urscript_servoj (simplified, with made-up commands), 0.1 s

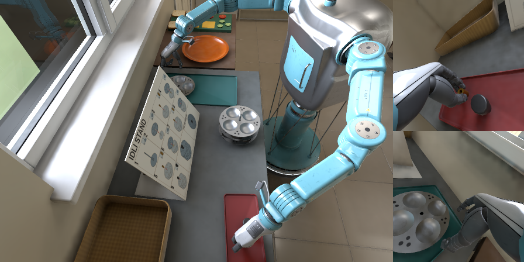R joints 94 38 -89 66 78 -46 29, 706 -236 64, -2 17 -99, 99 12 0, 51, tips 17 -3 123, 21 93 125, 6 34 76. L joints 84 60 -81 45 81 -39 11, 630 620 29, 5 2 -100, -92 -39 -5, 11, tips 15 -32 124, 24 -57 126, 7 -60 125. Torso joints 210. Base. Camera 780 745 810, -11 -59 -80, -97 23 -3
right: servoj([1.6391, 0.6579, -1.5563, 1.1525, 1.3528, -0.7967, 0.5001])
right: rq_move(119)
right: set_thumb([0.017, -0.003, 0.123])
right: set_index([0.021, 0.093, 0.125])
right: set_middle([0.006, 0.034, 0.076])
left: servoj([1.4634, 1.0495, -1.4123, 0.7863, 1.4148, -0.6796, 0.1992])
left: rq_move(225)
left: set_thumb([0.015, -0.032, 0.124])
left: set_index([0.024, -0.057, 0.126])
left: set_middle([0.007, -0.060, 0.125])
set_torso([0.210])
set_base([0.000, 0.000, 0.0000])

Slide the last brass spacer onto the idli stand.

right: rq_move(120)
right: set_thumb([0.017, -0.002, 0.123])
right: set_middle([0.006, 0.034, 0.075])
left: servoj([1.4689, 1.0558, -1.4131, 0.7988, 1.4078, -0.6857, 0.2080])
left: rq_move(255)
left: set_thumb([0.018, -0.052, 0.117])
left: set_index([0.022, -0.048, 0.122])
left: set_middle([0.006, -0.051, 0.122])
